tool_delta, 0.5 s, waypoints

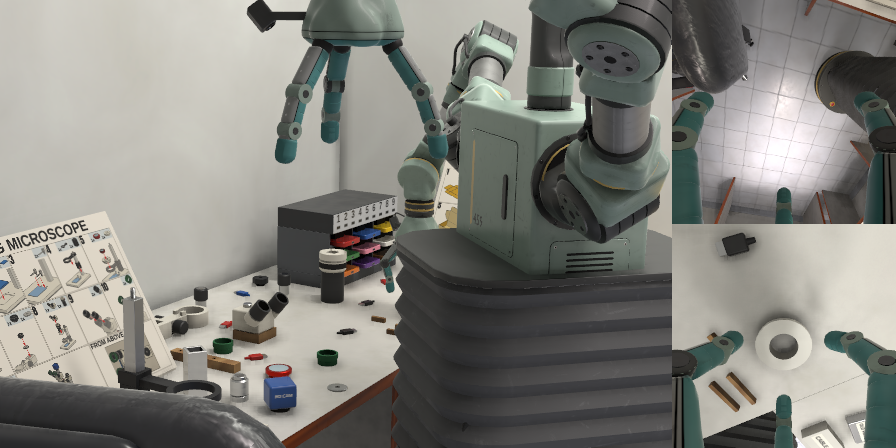R 175 575 2106, 0 100 0, 100 0 0, 90, tips 0 -53 147, 46 26 147, -46 26 147. L 17 132 997, 1 100 0, -25 0 97, 142, tips 0 82 147, 71 -41 147, -71 -41 147. Base. Camera 638, 0 21 98, 100 -2 0

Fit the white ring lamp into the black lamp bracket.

R499500542500500500492t500504500i497498500m503498500 L500500500 B500500500
